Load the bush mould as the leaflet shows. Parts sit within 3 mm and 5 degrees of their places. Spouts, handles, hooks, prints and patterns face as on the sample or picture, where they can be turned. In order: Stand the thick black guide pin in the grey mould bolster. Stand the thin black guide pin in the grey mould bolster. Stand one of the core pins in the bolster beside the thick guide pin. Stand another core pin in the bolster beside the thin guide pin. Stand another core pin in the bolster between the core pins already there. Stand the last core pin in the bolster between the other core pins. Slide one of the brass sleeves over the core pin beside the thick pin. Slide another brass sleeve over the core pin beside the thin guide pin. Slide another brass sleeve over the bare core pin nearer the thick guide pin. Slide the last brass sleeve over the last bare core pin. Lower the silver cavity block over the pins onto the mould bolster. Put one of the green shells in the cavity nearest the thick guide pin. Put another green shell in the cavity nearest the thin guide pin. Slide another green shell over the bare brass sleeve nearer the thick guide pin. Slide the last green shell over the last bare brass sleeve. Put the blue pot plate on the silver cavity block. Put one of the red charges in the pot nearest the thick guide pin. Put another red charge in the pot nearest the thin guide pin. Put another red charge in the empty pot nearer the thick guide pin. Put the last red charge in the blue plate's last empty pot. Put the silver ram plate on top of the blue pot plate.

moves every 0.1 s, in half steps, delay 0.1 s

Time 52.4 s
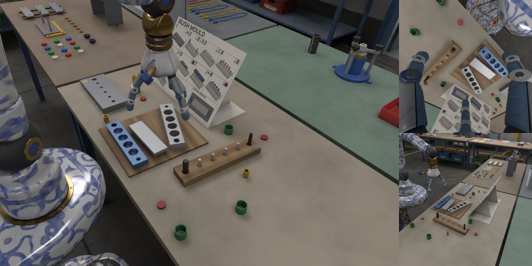C540 R482608408499600499427500568142t500418647i571541647m429541647e418519366

hold
R500494500
R500480500e500482500
R500464500e500464500
R500458500e500456500
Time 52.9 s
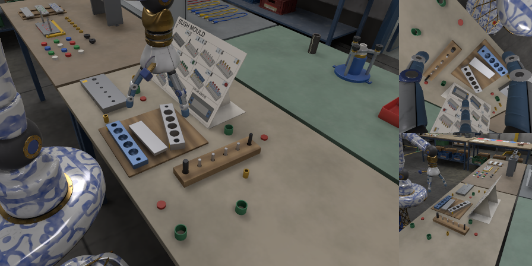C540 R482606408499600499427500568142t500418647i571541647m429541647e418517365

R500460500e500458500
R500468500e501462503
R501482498e501478503
R500496500
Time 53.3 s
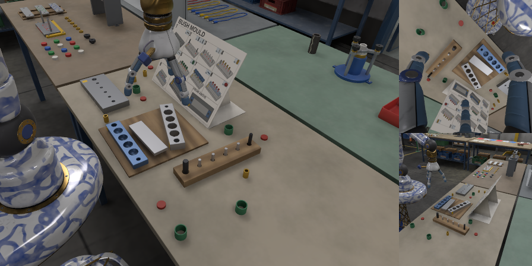C540 R482596408500600499427500568142t500418647i571541647m429541647e418508366

hold
hold
hold
B501501500
B507506500
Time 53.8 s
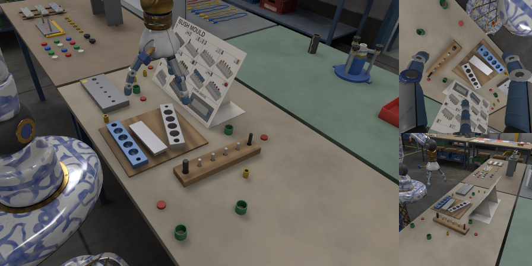C540 R482597408499600499427500568142t500418647i571541647m429541647e418507366

B516514500
B524521500
B531527500
B536531501
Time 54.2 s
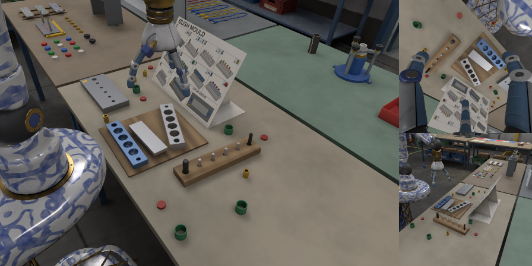C540 R482596417500600499427500568142t500418647i571541647m429541647e418507374

B539534501
B540535500
B539534500
B535531500
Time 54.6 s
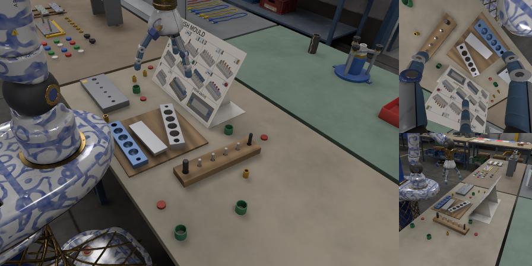C540 R483596442499600499427500568142t500418647i571541647m429541647e419507396

B529526500
B522519500
B514512500
hold
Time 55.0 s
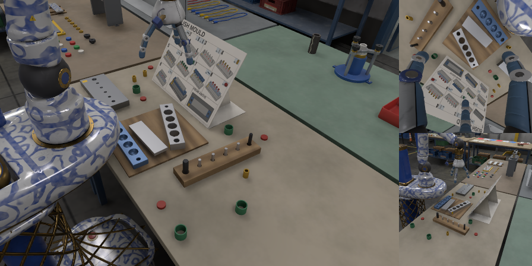C540 R483597458500600499427500568142t500418647i571541647m429541647e420507414

hold
hold
hold
hold
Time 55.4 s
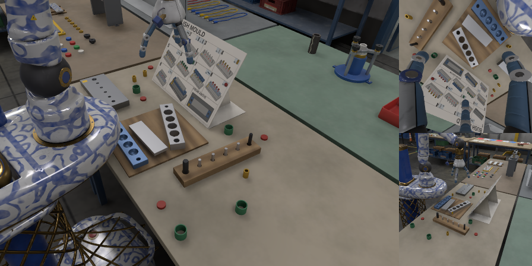C540 R483596459499600499427500568142t500418647i571541647m429541647e420507416

hold
R501502498
R503510490t500506500i495497500m505497500
R507520477500502500500t500512500i490494500m510494500
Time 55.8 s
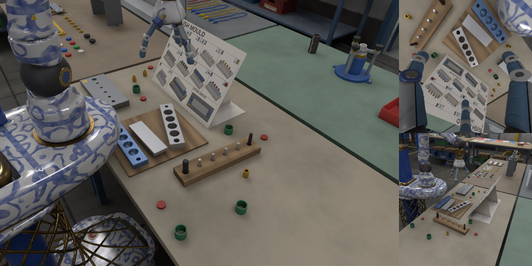C540 R484597458500600499427500568142t500418647i571541647m429541647e420507416

R511534459500506500500t500511500i490494500m510494500
R514550443500510500500t500509499i491495499m509495499
R518562431501514498500t500506500i491495500m509495500
R521570424501514498500t500505500i490495500m510495500
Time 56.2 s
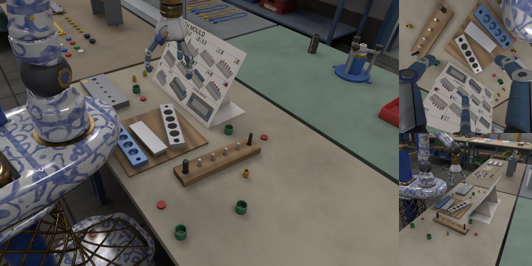C540 R486606448499600500431500572118t500432647i558533647m442533647e421507416

R521572419498514499500t500506500i490494500m510494500
R521572419498514499500t500507500i490494500m510494500
R521572419499514497500t500508500i490494500m510494500
R521572419499514497500t500508500i490494500m510494500
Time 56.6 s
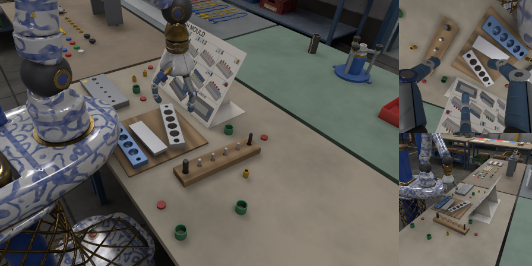C540 R490621433499600500438499579097t500439647i547527647m453527647e426509423

R521572419498514499500t500508500i490494500m510494500
R522572422498514499500t500508500i490494500m510494500
R519566429501514498500t500508500i489494500m511494500
R515556441501512498500t500511500i489494500m511494500
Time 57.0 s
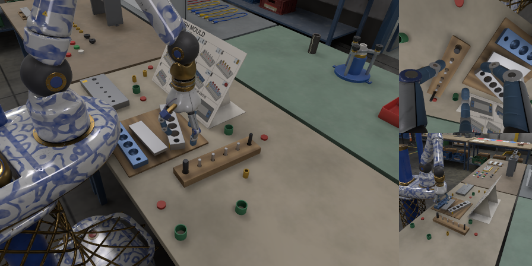C540 R495637415499600500447500585072t500449647i535520647m465520647e442514431

R509542462t500512500i489494500m511494500
R505530480498502499500t500512500i495497500m505497500
R502516492t500512500i496498500m504498500
Rt500509500
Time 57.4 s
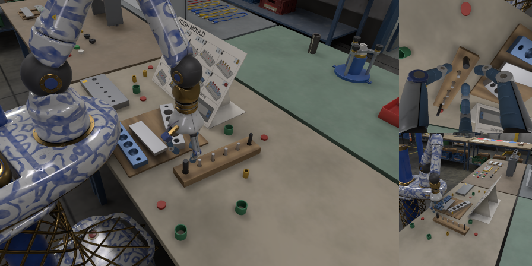C540 R497648405500600500452500588044t500465647i523514647m476514647e454519429

Rt500509497i486492494m514492494
Rt500502500i499499500m501499500
R500502500t500504499i496497498m504497498
R500512500t500514495i487492493m513492493
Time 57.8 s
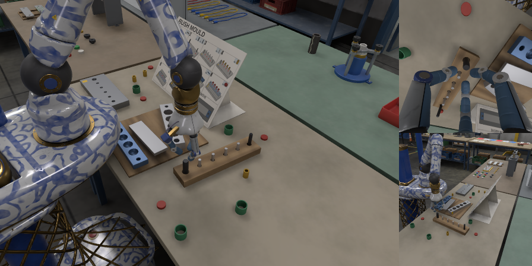C540 R497648405500600500452500588028t500473646i517510645m483510645e454520429

R499524497t500500501i503502501m497502501
R499536497t500497502i508505503m492505503
R499542497e533516478
R501538498e528514474
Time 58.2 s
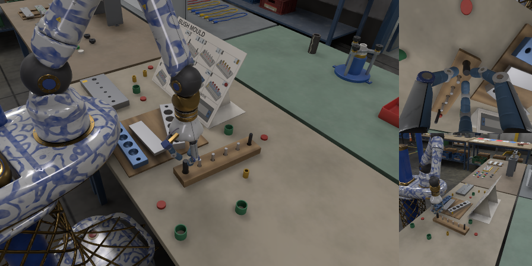C540 R497653405500600500452500588024t500477646i516509645m484509645e458522429

R500528500e520512481
R499514502
hold
hold
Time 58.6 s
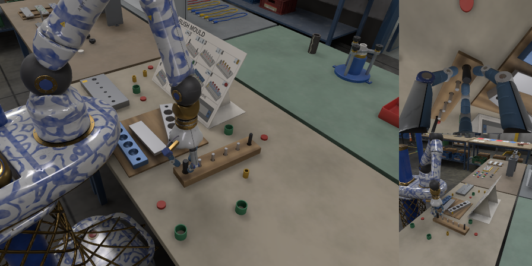C540 R497659405500600500452500588034t500475647i522513646m478513646e463525424

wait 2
Rt500505500i496498500m504498500
hold
Rt500505500i496498500m504498500
R500500500500502500500t500505500i496498500m504498500
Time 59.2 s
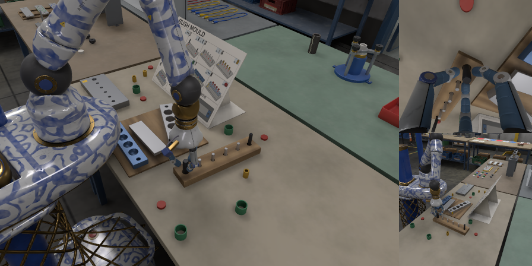C540 R497659405500600500452500588027t500479647i519511646m481511646e463525424

Rt500505500i496498500m504498500
Rt500505500i496497500m504498500
Rt500505500i496497500m504497500
Rt500505500i496497500m504497500
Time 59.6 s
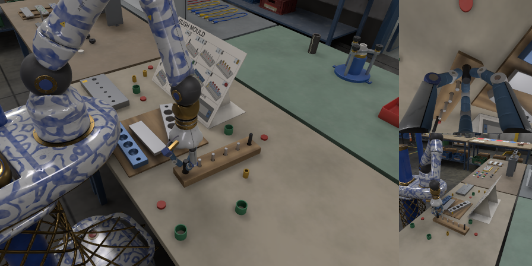C540 R497659405500600500453500588017t500485647i515509647m485509647e463525424

Rt500501499i498499499m501499499
Rt500506496i490495495m509495495
Rt500513492i483490489m517490489
Rt500517491i479488486m521488486
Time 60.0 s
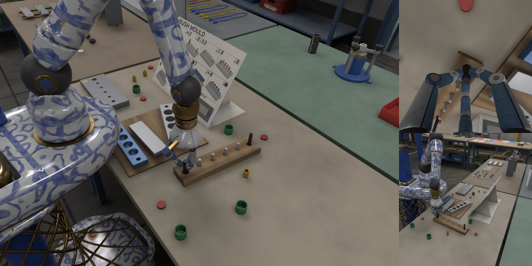C540 R497659405500600500453500588013t500487646i513508647m487508646e463525424

R500490500
R500476500t500515492m520489487e481484493
R498462504
R496448509
